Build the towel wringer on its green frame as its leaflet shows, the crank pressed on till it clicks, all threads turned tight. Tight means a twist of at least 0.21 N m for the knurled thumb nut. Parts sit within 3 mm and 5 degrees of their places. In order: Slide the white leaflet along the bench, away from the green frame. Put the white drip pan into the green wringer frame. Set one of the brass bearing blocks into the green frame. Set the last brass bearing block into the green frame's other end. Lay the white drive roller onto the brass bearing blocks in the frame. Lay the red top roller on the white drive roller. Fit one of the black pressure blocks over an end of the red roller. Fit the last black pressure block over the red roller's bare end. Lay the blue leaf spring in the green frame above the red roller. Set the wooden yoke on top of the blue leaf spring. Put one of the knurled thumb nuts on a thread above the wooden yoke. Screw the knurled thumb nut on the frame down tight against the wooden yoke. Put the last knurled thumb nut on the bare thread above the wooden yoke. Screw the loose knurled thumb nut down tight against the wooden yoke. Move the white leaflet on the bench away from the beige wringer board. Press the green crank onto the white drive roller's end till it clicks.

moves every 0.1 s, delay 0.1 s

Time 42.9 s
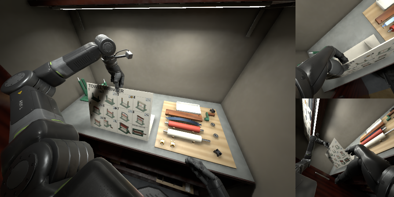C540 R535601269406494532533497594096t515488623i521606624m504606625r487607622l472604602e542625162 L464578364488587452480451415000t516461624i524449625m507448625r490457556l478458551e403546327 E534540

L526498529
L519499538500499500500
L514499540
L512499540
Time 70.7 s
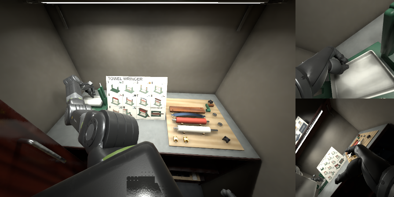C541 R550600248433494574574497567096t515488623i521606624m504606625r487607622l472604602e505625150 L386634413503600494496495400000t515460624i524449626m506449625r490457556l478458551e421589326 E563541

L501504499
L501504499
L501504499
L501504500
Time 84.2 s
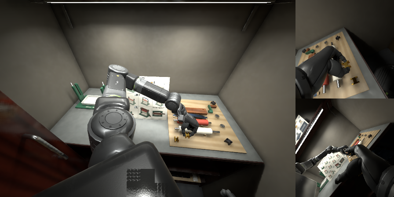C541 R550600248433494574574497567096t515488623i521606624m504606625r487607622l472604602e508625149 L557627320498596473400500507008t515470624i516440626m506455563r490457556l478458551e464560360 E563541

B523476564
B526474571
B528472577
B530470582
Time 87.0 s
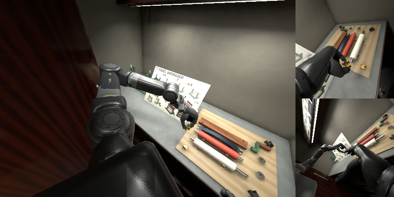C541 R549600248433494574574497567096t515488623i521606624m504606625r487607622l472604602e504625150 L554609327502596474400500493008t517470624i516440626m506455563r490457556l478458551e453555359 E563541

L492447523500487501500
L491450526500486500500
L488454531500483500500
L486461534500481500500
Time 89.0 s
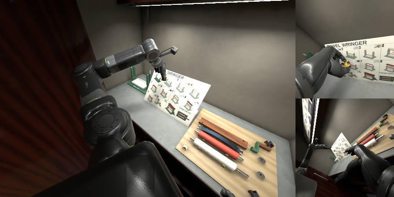C541 R549600248433494574574497567096t515488623i521606624m504606625r487607622l472604602e504625150 L526578395527596494480500402008t517470624i516440626m506455563r490457556l478458551e436552351 E563541

L486499535500480501500
L486499535500480501500
L487500534501480500500
L487500534501480500500
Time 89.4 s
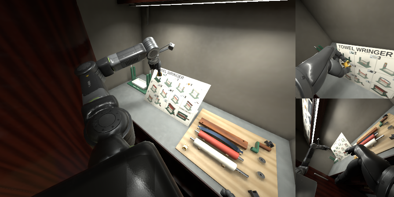C541 R549600248433494574574497567096t515488623i521606624m504606625r487607622l472604602e504625150 L520578409527596501507499400008t517470624i516440626m506455563r490457556l478458551e440552353 E563541

L487500534500479500500
L487501535500479500500
L487503535501480500500
L487505535501480501500
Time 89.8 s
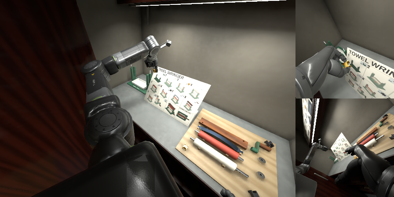C541 R549600248433494574574497567096t515488623i521606624m504606625r487607622l472604602e504625150 L514578424526596509535499406008t517470624i516440626m506455563r490457556l478458551e446552356 E563541

L487507534500480501500
L487510534500480500500
L486514535501480500500
Re500500500 L488516533501481500500e526499508
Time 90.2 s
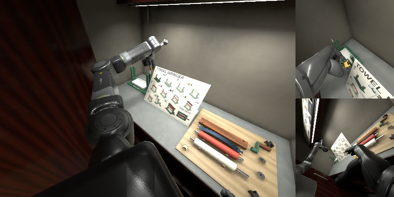C541 R549600248433494574574497567096t515488623i521606624m504606625r487607622l472604602e504625150 L508582438523596515559499419008t517470624i516440626m506455563r490457556l478458551e455553360 E563541

L490514528501483501500
L493510520501488500500
L497514510501493501500
L499519503
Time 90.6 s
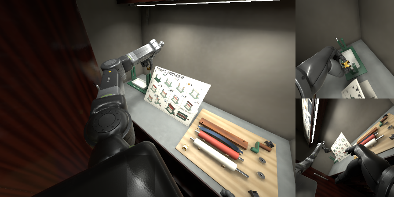C541 R549600248433494574574497567096t515488623i521606624m504606625r487607622l472604602e504625150 L504588448519596520574499433008t517470624i516440626m506455563r490457556l478458551e463553362 E563541

L502520500
L501517499
L502510499
hold
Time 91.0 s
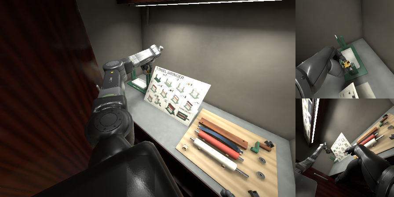C541 R549600248433494574574497567096t515488623i521606624m504606625r487607622l472604602e504625150 L504596449518596521575500434008t516470624i516440626m506455563r490457556l478458551e463554362 E563541

hold
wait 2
L501499500
L501501501499502500500
L502503501499503500500
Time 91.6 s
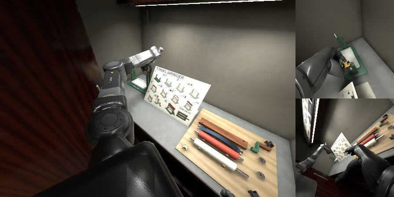C541 R549600248433494574574497567096t515488623i521606624m504606625r487607622l472604602e504625150 L504596449518596521575500434008t516470624i516440626m506455563r490457556l478458551e463554362 E563541

L502504501499503500500
L502505501
L501505500
L502505499
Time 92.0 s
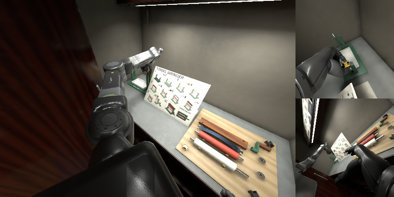C541 R549600248433494574574497567096t515488623i521606624m504606625r487607622l472604602e504625150 L504598450519596519573499431008t516470624i516440626m506455563r490457556l478458551e463555362 E563541

hold
hold
hold
hold
L500501499505500495500
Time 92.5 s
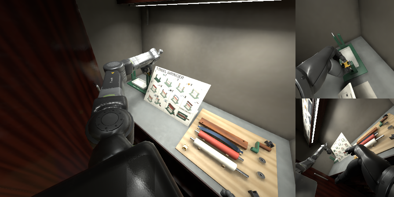C541 R549600248433494574574497567096t515488623i521606624m504606625r487607622l472604602e504625150 L504600449519596519573499431008t516470624i516440626m506455563r490457556l478458551e463555362 E563541

L500503498511500490500
L498504497514500487500
L499503496515500487500
L499504497515500486500
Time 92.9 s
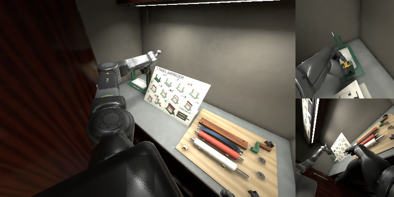C541 R549600248433494574574497567096t515488623i521606624m504606625r487607622l472604602e504625150 L504601450531589532573499431008t516470624i516440626m506455563r490457556l478458551e452555359 E563541

L499506497515500486500i502519493
L499509497514500487500
L500513497512500488500
L500521498508500492500
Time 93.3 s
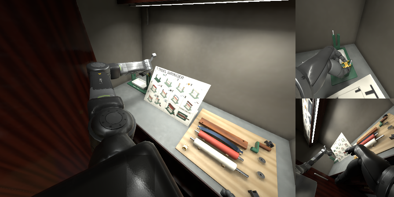C541 R549600248433494574574497567096t515488623i521606624m504606625r487607622l472604602e504625150 L504603449546574549573500431008t517470624i515439626m506455563r490457556l478458551e444553355 E563541

L501530499
L501535499
R502500499 L501536499
L501532499
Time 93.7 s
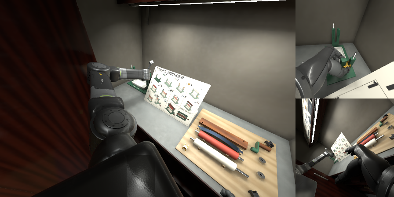C541 R549600248433494574574497567096t515488623i521606624m504606625r487607622l472604602e504625150 L504615449550569552573499431008t517470624i515439626m506455563r490457556l478458551e446555356 E563541

L501527499
L501516499
hold
hold
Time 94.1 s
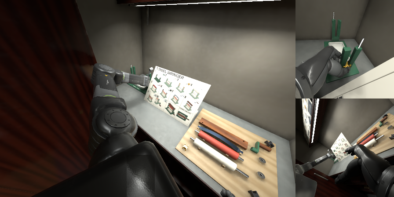C541 R549600248433494574574497567096t515488623i521606624m504606625r487607622l472604602e504625150 L504624449550569552573499431008t517470624i515439626m506455563r490457556l478458551e449557357 E563541

hold
Lt500489497i502510497
Lt500501500i500501500
Li500499500
Lt500502500i500499500
Lt500502500i500498500
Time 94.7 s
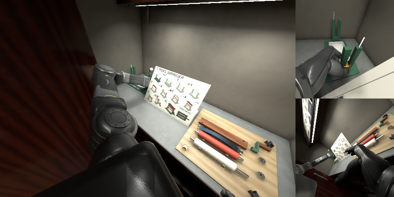C541 R549600248433494574574497567096t515488623i521606624m504606625r487607622l472604602e504625150 L504624449550569552573499431011t517472624i515437626m506455563r490457556l478458551e449557357 E563541

Lt500502500i499498500
Lt499506500i499493499m500502503r500502503l501502502
Lt499504500i500494499m500501503r500501503l501502503
Lt499501500m500501507r500502507l500502506
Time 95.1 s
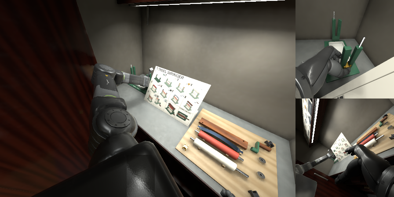C541 R549600248433494574574497567096t515488623i521606624m504606625r487607622l472604602e504625150 L504624449550569552573499431016t516476624i515433626m507456564r490458557l478459552e449557357 E563541

Li500499500r500500504l500500504
L498494496r500500502l500500502
L493486490m500500502r500500502l501500502
L488473486m500500502l500500502
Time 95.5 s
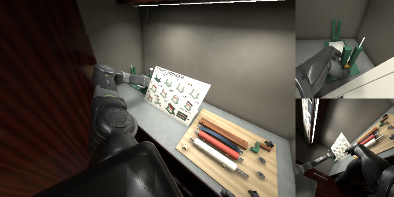C541 R549600248433494574574497567096t515488623i521606624m504606625r487607622l472604602e504625150 L503623448550569552573499431017t515476624i515430625m507456570r490458562l478460557e446555356 E563541

L488463485m500500502r500500502
L490456488m500500502r500500502l500500502e474489486
L493455490m500500502e477493486
L495460493m500500502r500501501
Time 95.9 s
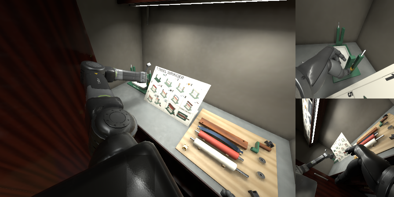C541 R549600248433494574574497567096t515488623i521606624m504606625r487607622l472604602e505625150 L498609443550569552573499432017t515475624i515430625m507457572r490459565l478461559e437551351 E563541

L497468495r500501501
L499480497
L500490499
hold
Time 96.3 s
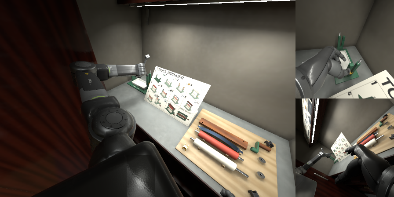C541 R549601248433494574574497567096t515488623i521606624m504606625r487607622l472604602e505625150 L496598441550569552573499432017t515475624i515430625m507457574r490460566l478461560e433550349 E563541

hold
hold
L501500498499500501500
L498506494497501504500
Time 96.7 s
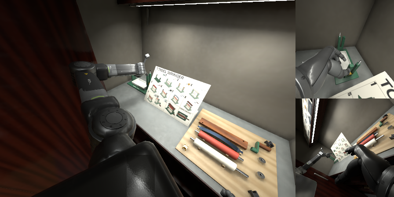C541 R549601248433494574574497567096t515488623i521606624m504606625r487607622l472604602e505625150 L496598441550570552573499431017t515475624i515430625m507457574r490460566l478461560e433550348 E563541

L491516486493503510500
L483527475488506517500e492490493
L475533464483509523500e492483492
L470535456478511526500e493480492
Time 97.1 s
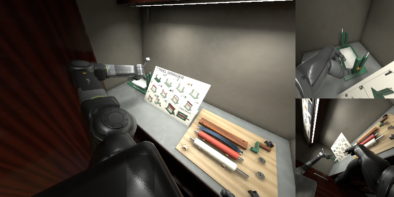C541 R549601248433494574574497567096t515488623i521606624m504606625r487607622l472604602e504625150 L489608432537585538567503426017t515475624i515430625m507457574r490460566l478461560e431546346 E563541

L467534450475513528500e494480492
L468528449475514527500e497477493
L471522451476513524500e499478494
L476515458479511519500e501482496
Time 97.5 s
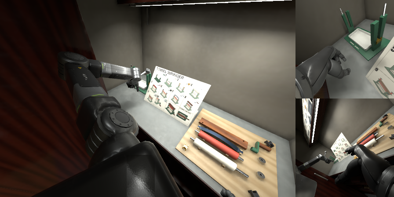C541 R550600248433494574574497567096t515488623i521606624m504606625r487607622l472604602e505625150 L475620411507600503553499415017t515475624i515430625m507457574r490460566l478461560e429537344 E563541

L484508470485508513500e500489497
L491503483491505508500e500492498
hold
hold
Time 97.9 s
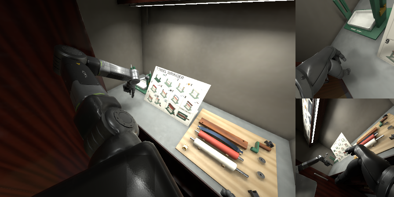C541 R550600248433494574574497567096t515488623i521606624m504606625r487607622l472604602e505625150 L469623403494599489546493412017t515475624i515430625m507457574r490460566l478461560e430534343 E563541

hold
L503499500
L506498497498502499500
L514497494494506498500
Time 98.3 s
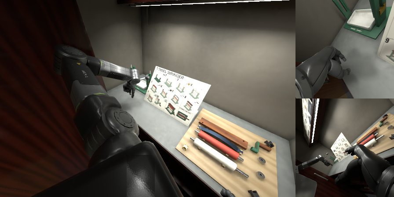C541 R550600248433494574574497567096t515488623i521606624m504606625r487607622l472604602e505625150 L470623402494599488545492411017t515475624i515430625m507457574r490460566l478461560e430534343 E563541

L524495489489510497500
L534492485486515496500e501510504
L540488480483520494500e501512504
L544483477482524492500e500511503
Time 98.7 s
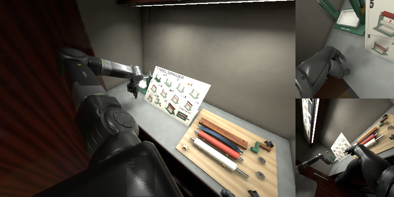C541 R550601248433494574574497567096t515488623i521606624m504606625r487607622l472604602e505625150 L481620396495596471527474407017t515475624i515430625m507457574r490460566l478461560e430537344 E563541

L545480476483527491500
L542477477485527490500
L536477479488524490500
L527481483491519491500
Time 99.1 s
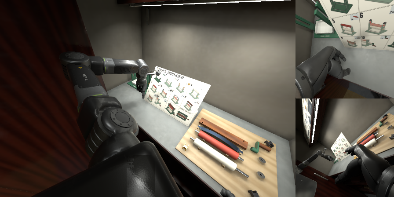C541 R549600248433494574574497567096t515488623i521606624m504606625r487607622l472604602e505625150 L497612387493589454490454412017t515475624i515430625m507457574r490460566l478461560e432541346 E563541

L518486488494513494500
L509493495497507497500
hold
hold
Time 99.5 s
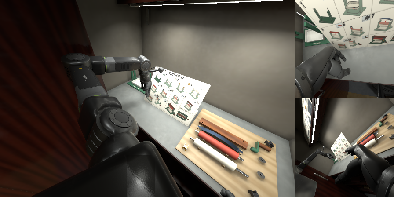C541 R549601248433494574574497567096t515488623i521606624m504606625r487607622l472604602e505625150 L501608384492586450476450417017t515475624i515430625m507457574r490460566l478461560e432542347 E563541

hold
hold
L504500498500501500500
L511503493499507500500
L522507486498516499500
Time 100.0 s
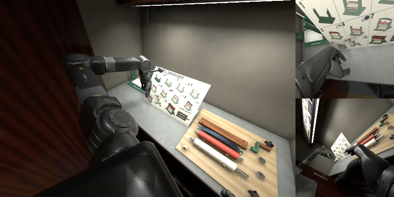C541 R549600248433494574574497567096t515488623i521606624m504606625r487607622l472604602e505625150 L502609383491586450474450418017t515475624i515430625m507457574r490460566l478461560e433542348 E563541

L535512478497526499500
L545517469496535497500
L553521458495542495500
L556523449495548493500
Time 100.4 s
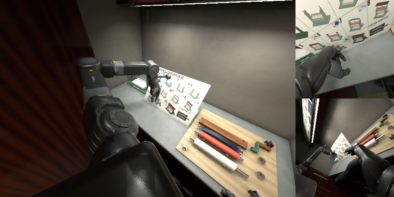C541 R549601248433494574574497567096t515488623i521606624m504606625r487607622l472604602e505625150 L517615371473584454440448440017t515475624i515430625m507457574r490460566l478461560e442550354 E563541

L557523440494552490500
L555522434493553487500e539539513
L551520429492552483500e539546508
L545518429492549481500
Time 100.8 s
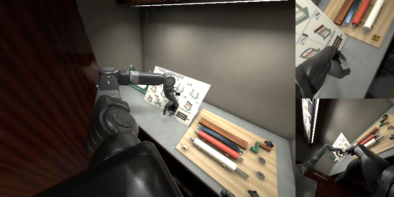C541 R549601248433494574574497567096t515488623i521606624m504606625r487607622l472604602e504625150 L538624347459587472409458501017t515475624i515430625m507457574r490460566l478461560e458565360 E563541

L540513430492546479500e534543499
L533508436492540479500e530540495
L527504444493533480500e524537492
L521501454494525483500e518531491
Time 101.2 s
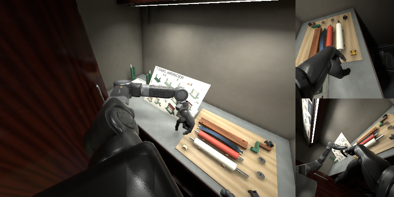C541 R549600248433494574574497567096t515488623i521606624m504606625r487607622l472604602e504625150 L551628321472594482418486556017t515475624i515430625m507457574r490460566l478461560e471581358 E563541

L515499466495518487500e513523492
L509499479496511491500e507514494
L505499490
hold
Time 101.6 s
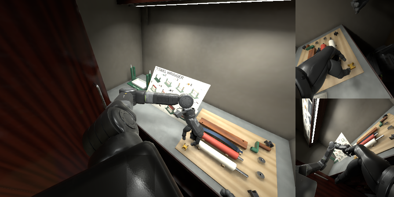C541 R549601248433494574574497567096t515488623i521606624m504606625r487607622l472604602e504625150 L556629312482597481428500570017t515475624i515430625m507457574r490460566l478461560e474588356 E563541

L501500500500500500500
hold
hold
L498512498500498501500t500502500i500498500
L496524496
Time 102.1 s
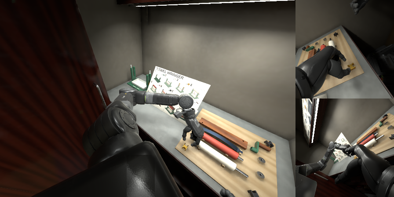C541 R549601248433494574574497567096t515488623i521606624m504606625r487607622l472604602e504625150 L555630312482597481428500569017t515476624i515430625m507457574r490460566l478461560e474588356 E563541

L494528495500498501500
L496522496
L498513497
hold
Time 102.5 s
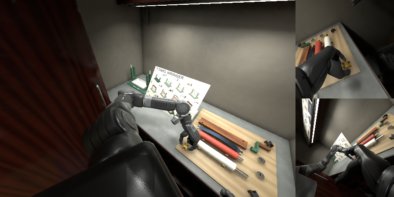C541 R549601248433494574574497567096t515488623i521606624m504606625r487607622l472604602e504625150 L553639310482596481427500568020t515477624i515429625m507457574r490460566l478461560e472591354 E563541

hold
hold
Lt500494500i500505500
hold
Li500506500
